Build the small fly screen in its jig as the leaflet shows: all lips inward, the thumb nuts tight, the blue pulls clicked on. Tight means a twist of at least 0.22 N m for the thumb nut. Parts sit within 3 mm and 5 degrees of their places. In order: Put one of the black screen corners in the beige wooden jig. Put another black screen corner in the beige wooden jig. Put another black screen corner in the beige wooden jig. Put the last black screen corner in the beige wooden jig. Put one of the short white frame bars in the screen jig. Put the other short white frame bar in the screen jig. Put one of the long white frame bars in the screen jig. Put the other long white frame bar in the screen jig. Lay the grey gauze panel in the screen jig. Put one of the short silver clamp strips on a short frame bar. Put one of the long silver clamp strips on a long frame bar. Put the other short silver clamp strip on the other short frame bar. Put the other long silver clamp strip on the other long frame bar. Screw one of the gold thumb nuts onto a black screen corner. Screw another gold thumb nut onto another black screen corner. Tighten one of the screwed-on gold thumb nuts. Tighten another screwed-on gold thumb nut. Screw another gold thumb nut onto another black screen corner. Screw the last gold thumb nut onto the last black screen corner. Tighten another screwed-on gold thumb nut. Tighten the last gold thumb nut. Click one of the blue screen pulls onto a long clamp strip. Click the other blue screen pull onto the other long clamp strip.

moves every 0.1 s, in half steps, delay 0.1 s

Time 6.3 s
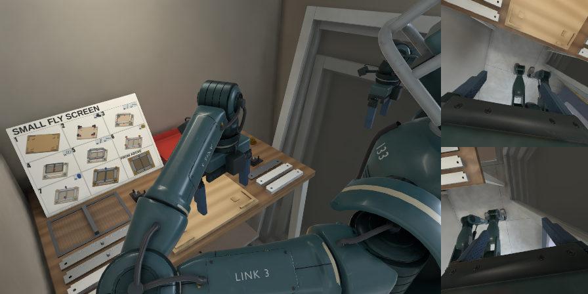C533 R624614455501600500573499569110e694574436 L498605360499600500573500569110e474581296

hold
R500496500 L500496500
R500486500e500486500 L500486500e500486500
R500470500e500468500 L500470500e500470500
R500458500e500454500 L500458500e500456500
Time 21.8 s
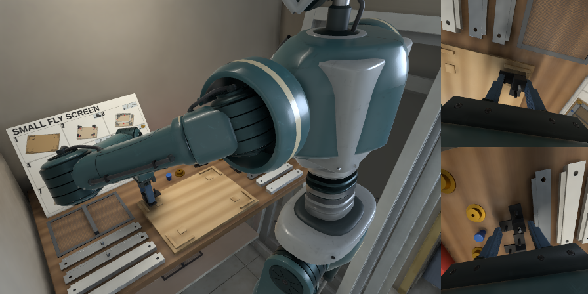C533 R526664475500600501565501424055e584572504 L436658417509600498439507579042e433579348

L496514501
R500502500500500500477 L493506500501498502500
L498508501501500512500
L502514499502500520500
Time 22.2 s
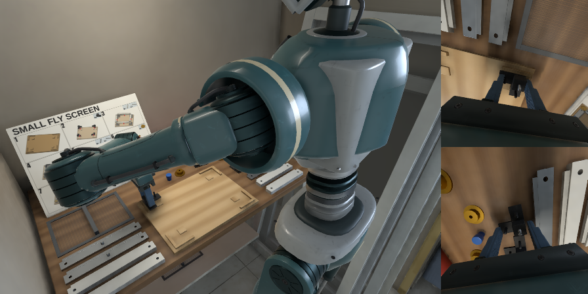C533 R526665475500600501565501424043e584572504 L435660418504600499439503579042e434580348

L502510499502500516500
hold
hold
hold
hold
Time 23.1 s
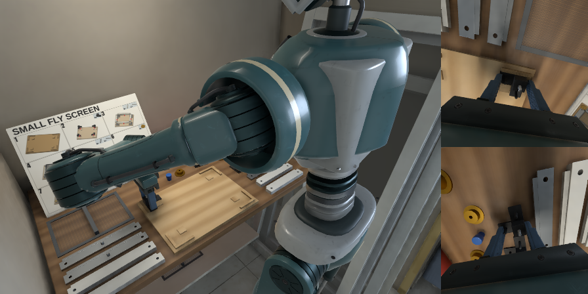C533 R526665475500600501565501424042e584572504 L436661417500600500439500579052e434580348

R500486500 L500486500
R500460500 L500464500
R499432496500498500500 L508448514500512500500
R500414493502494499500e509452509 L524444537500534500500
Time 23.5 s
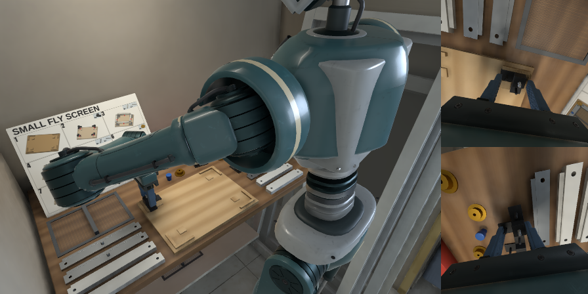C533 R525657475500600501566501424042e585568504 L436655418500600500441500581052e433577347

R494424470500474497500 L542458566500558500503
R486450432499446498500 L556480590500580500500
R479478397499422498500 L568498604500592500500e518500612
R475494385500410500500 L572504609500596500500
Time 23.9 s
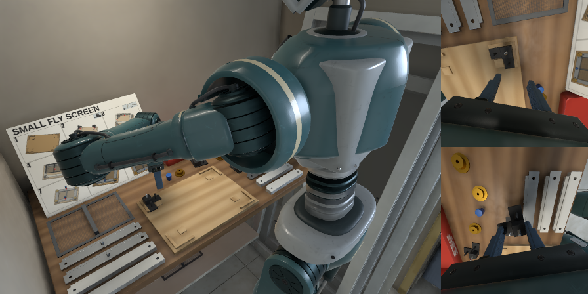C533 R522646459501600501591500458042e578563505 L449650438500600500498500600055e435576364

R475502381500406500500 L569504608501598502500
R474506379500406500500e382508461 L569506608500598500500
R474506379499406498500e381508449 L570506610500598500500
R474504384499408498500e386504439 L569504608500598500500
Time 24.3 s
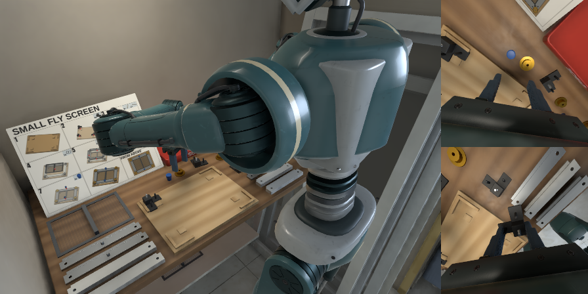C533 R517647437500600502599499517042e553565497 L461651458499600499556501583055e445577389

R478504396499420498500 L562502595503588500500
R484504418498438501500 L547502574503568500500
R490502448498460501500 L528502546500542500500
L512502521500520500500
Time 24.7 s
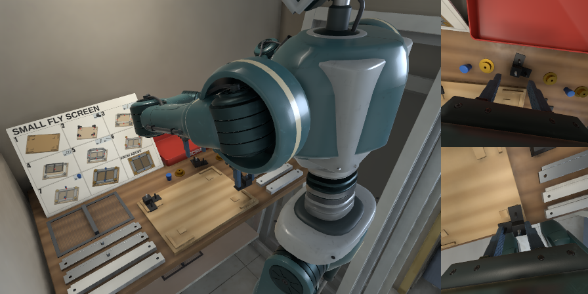C533 R513647420500600502580499560042e537566485 L472652474499600500589501545055e458577404

R498500497500496500500
hold
hold
L500500500
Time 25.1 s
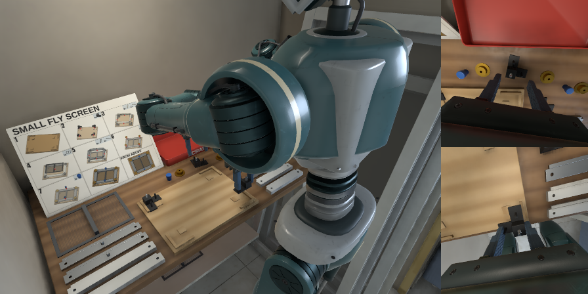C533 R513647419500600502579499561042e537566485 L472652475499600500590501543055e459577404

R500502500 L501504502
R500518500501500504500 L502524499
R499536498501500509500 L502546499
R499548498501500512500 L502554499
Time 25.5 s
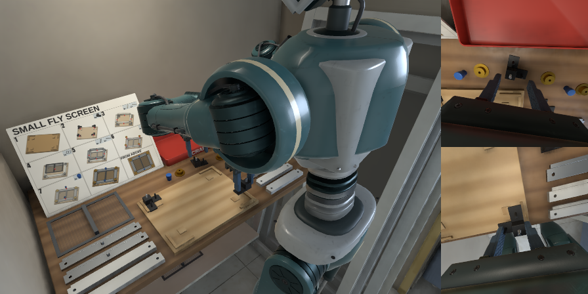C533 R513651419497600502579501561042e537568484 L472657474499600500590501543055e460580404

R497550500499500513500 L500546500
R499540498501500512500 L500532500
R500528500500500507500 L500518500
R503516498501500504500
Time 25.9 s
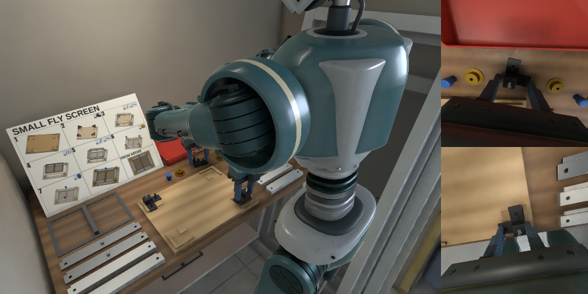C533 R513659419490599502579507561042e538574484 L472664475499600500590501543055e464583405

R506508501500500500500 L500502500501498502477
R503508500499500488500
R498512501498500480500 L498500501500500500500
R497508500498500484500
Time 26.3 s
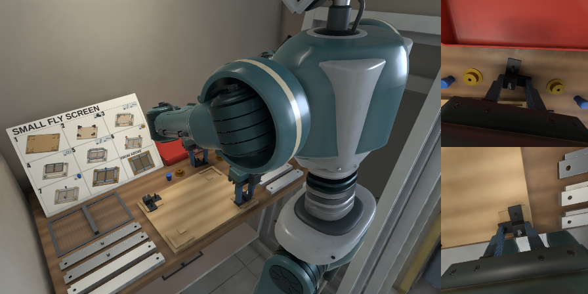C533 R513662419497600502579502561042e537575483 L472664475499600500590501544042e464583405

R499504498 L500498500
hold
hold
R500504500500500500514
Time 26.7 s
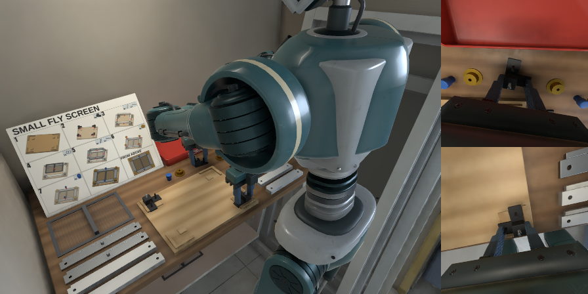C533 R513662419499600501579500561042e537575482 L472664475499600500590501543042e464583405

R500504500500500500510
L500500500
hold
R500494500 L500496500
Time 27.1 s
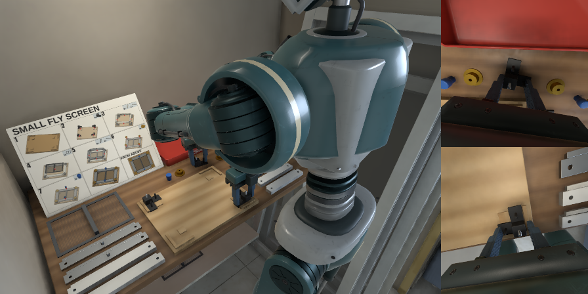C533 R513662419499600501579500561052e537575482 L472664475499600500590501543042e463583405

R500474500 L500470500
R499454506 L500440497
R500446534 L499416488
R502452572499502498503 L499412474500498500500
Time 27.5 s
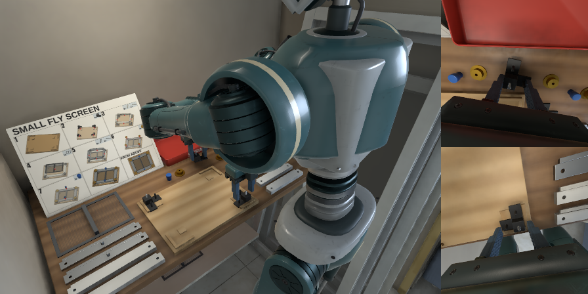C533 R513655422499600502579500561052e538570485 L472653474499600501590501543042e458578403

R502472606 L494436436500496500500
R502494628 L493470397499494498500
R504506637 L491492372499492498500
R502508635e580468541 L490500365497490500500
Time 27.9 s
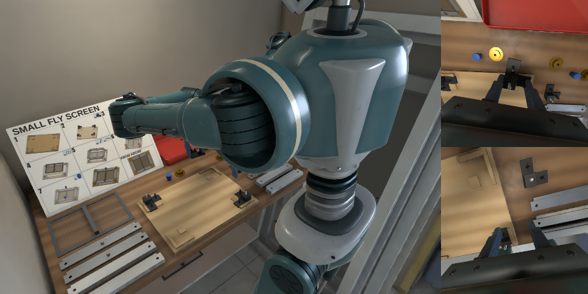C533 R514651447500600501580500561055e555561498 L471644455499600502588500547042e443572388

R502508614 L490504365497490500500
R500504583 L492506364499492498500
R500502544 L491508362499492498500
R500500517 L491506362499490498500
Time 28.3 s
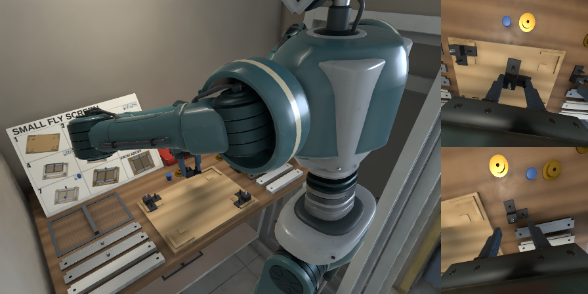C533 R514652465500600500580499561055e565558502 L469645427499600502585500552042e433571365

L490506365497490500500
L490506365497492500500
L490506365497492500500
L492504371499492498500
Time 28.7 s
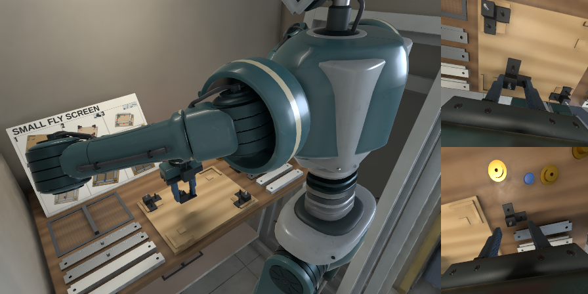C533 R514653465500600501580499561055e565558502 L467646400499600501582500558042e431569338

L494504394499492498500
L496502422500494500500
L497502458
hold
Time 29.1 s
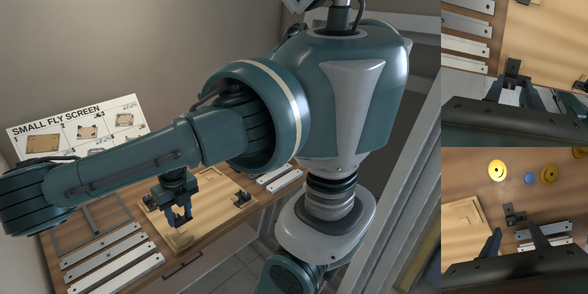C533 R514652465500600501580499561055e565558502 L467646382499600501579500561042e436566319

hold
hold
R500524500 L500518500503500500500
R500548500 L500538500507500500500
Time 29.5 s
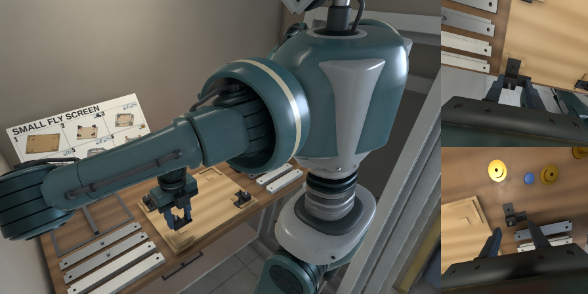C533 R514654465500600501580499561055e565559502 L467647383499600502579500561042e436566319

R500558500 L498550501510500498500
R500548500501500502500 L498550501510500498500
R500532500 L499540498509500499500
R500518500 L500528500507500500500
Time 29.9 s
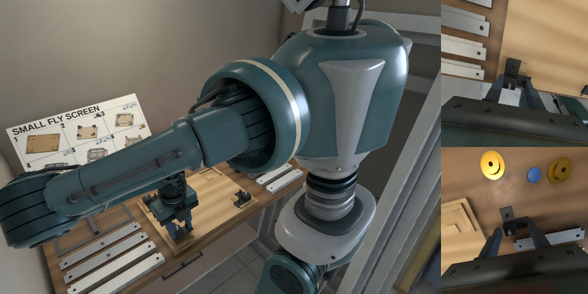C533 R514664465500600501579499561055e563565501 L466657383501600508579495561042e437569318

L498516497
R500502500500500500477 L499508496
L499508496490500502500
L500512500480500502500
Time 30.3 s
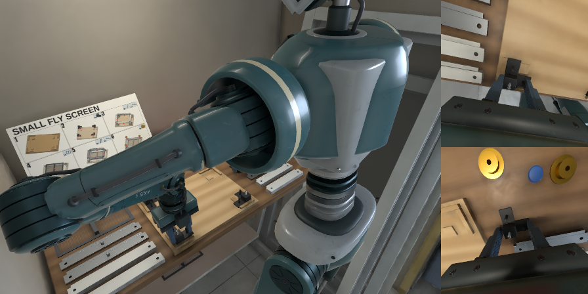C533 R514665465500600501579499561044e563566501 L466660382500600508579495561042e437570319

L501510502481500501500
hold
hold
hold
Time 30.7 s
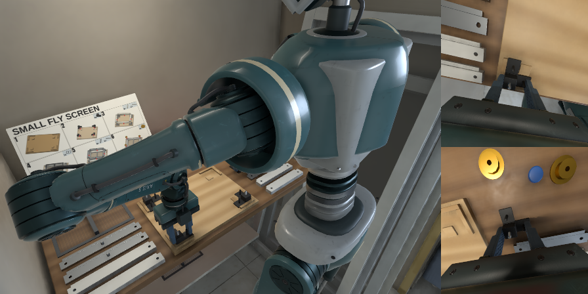C533 R514665465500600501579499561042e563566501 L466661382499600500579501561042e435572324

hold
hold
L502502499500500500514
L500502500500500500510
hold
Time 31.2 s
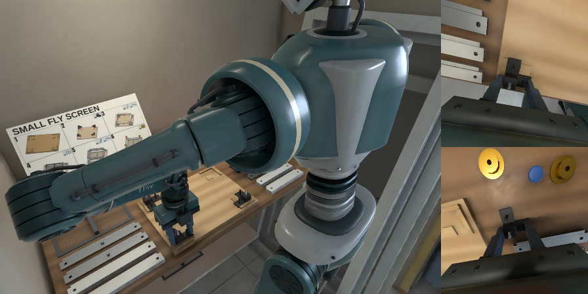C533 R514665465500600501579499561042e563566501 L466661382499600500579501561056e436572324

hold
hold
hold
hold
hold
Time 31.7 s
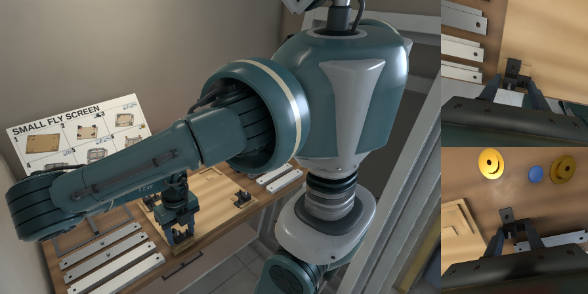C533 R514665465500600501579499561042e563566501 L466661382499600500579501561052e436572324

R500484500 L502486499
R500456500 L502464499
R497430500500510500500 L515448511500492500500
R493416497500524500500 L542446532500478500500
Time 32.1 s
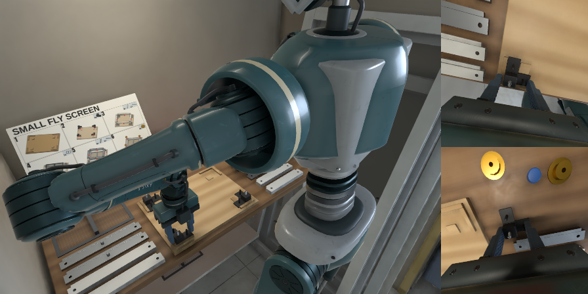C533 R514657465500600502581499559042e565561502 L467655383499600500578501563052e435570323

R485428496499550498500e500462503 L574460553500462500493e484526582
R474456494499580498500 L596482570500448500500e489552620
R464482491500602500500 L610498579500442500500e505572646
R463494489500608500500 L614504581500440500500
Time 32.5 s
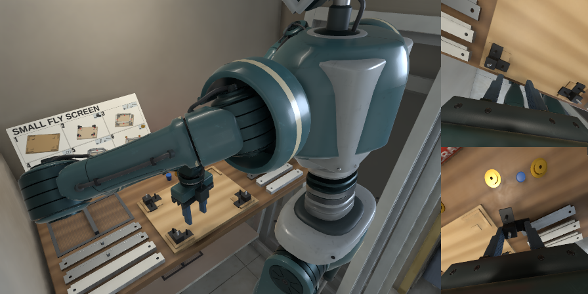C533 R510646464500600501598499520042e563557502 L482650394499600500558501582045e434580345

R464496491500608500500 L615504583500438500500
R464498491500608500500 L615504583500438500500
R464502491500610500500 L615504583502438499500
R463502492501610502500 L615502583502438499500
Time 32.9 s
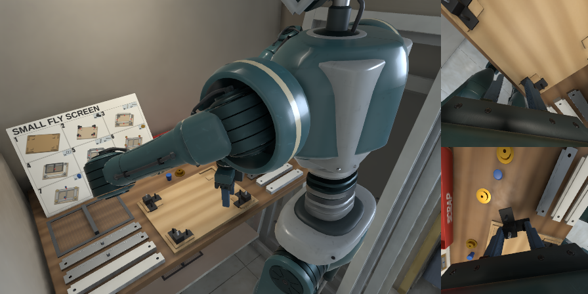C533 R502646462501600501584500445042e558561499 L506651411499600499517501598045e447596373

R464502491501608502500e474510487 L616502582502438499500
R464502491500608500500 L616504582501440502500
R463502489500608500500 L614504581501440502500
R463504489500610500500 L615504583502440499500e613506580
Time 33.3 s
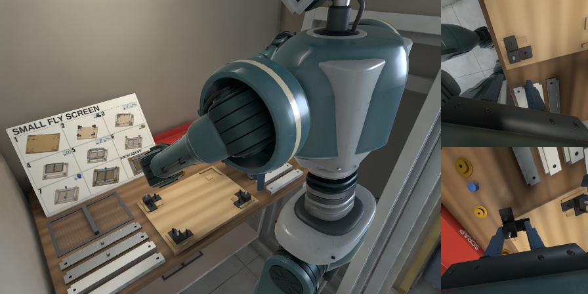C533 R494647460501600501511501401042e553564496 L533652431499600499468501595045e470606393

R463502492501610502500 L602502575502446499500
R463502492501608502500 L580502561503456500500
R467502491500600500500 L551502537503472500500
R473502492500584500500 L522502517503488500500
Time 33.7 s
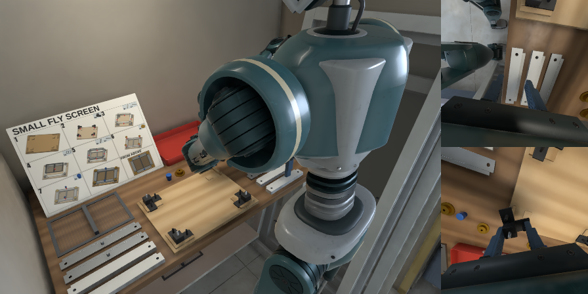C533 R487647458500600501446501416042e548568493 L549653443499600499441501581045e489605403

R481502494500558500500 L503502505502496499500
hold
R499500498500506500500
hold
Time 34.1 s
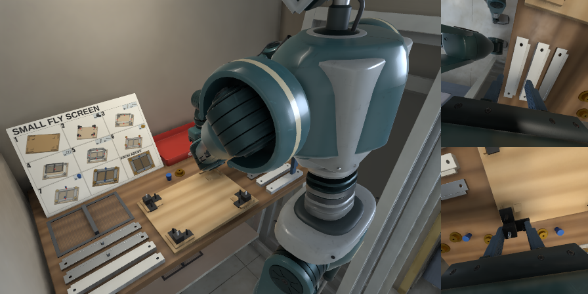C533 R484647457501600501421501439042e546569491 L550653444499600499438500579045e489605403

hold
R500518500496500501500 L499528498
R500538500491500501500 L499554498503502500500
R501552502488500501500 L499564498
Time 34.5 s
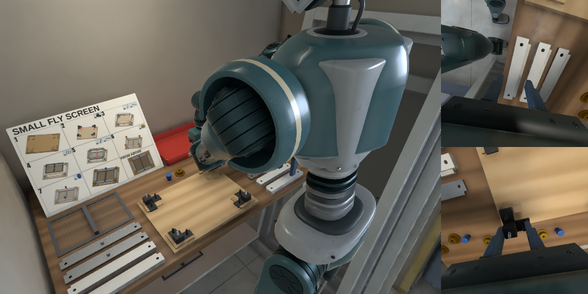C533 R484652457500600497421498439042e547572491 L550660444499600500439499579045e489606402

R500550500490500502500 L499554498
R500542500491502501500 L499538498
R500528500494500502500 L500520500
R500516503
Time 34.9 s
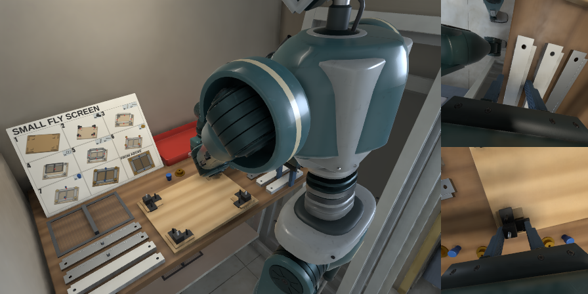C533 R484660457500600491421494440042e548577490 L550667443499600500439499579045e490608401

R500508507500500500500 L500500500500500500478
R501508504510500498500 L500500500
R500512500520500498500
R498508497519500499500
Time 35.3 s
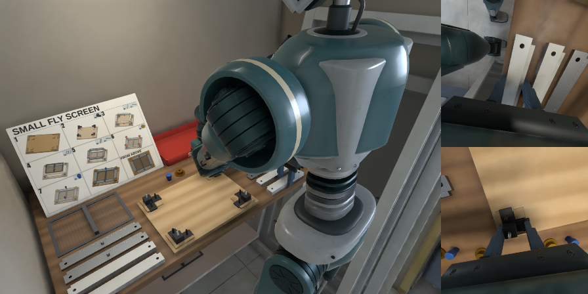C533 R484662458500600498421499439042e546578489 L550667443499600500439499579033e490608401

R499504498
hold
hold
R500504500500502500514
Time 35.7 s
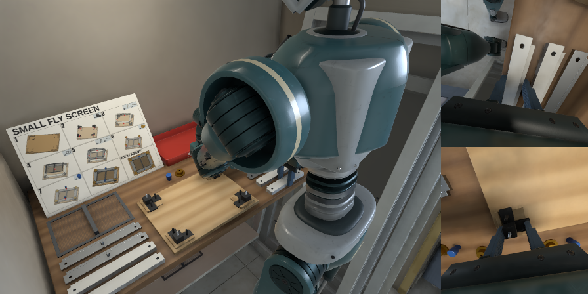C533 R484662458501600501421501439043e545577488 L550667443499600500439499579033e490608401

R500504500500502500510
R500502500
hold
L500484500
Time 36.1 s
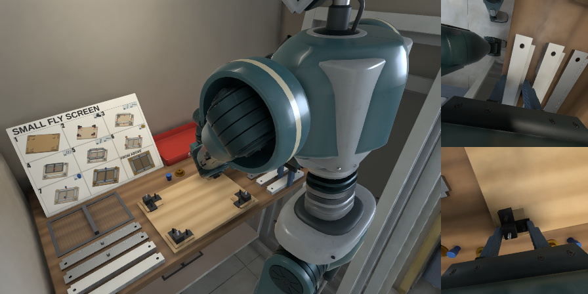C533 R484662458501600501420501440052e545578488 L550667444499600500439499579033e490608401

L500454500
L494424499500502500500e486484512
L483408493500508500500e476480512
L455422481498520501500
